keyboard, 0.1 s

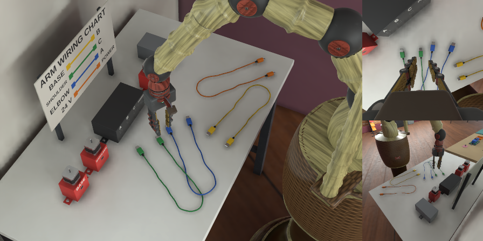R -83 1408 1041, 0 100 0, 85 -1 53, 35. Base. Camera 2338, -1 80 60, 100 1 0

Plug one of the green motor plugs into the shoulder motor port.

> f7 s1
